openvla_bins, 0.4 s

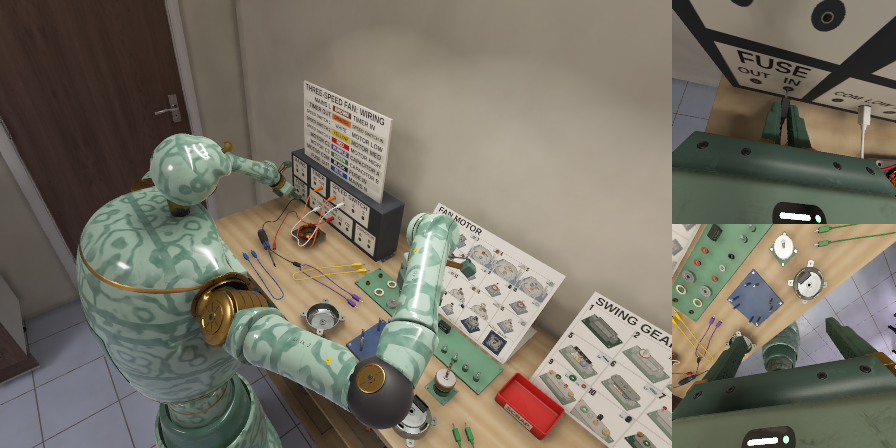R 166 185 798, -4 79 61, 17 60 -78, 110. L -172 -120 1603, 48 39 79, 62 48 -62, 11. Base. Camera 932, 4 -80 -60

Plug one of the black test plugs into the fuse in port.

128 128 128 128 128 128 255 135 125 132 128 128 128 0 128 128 128
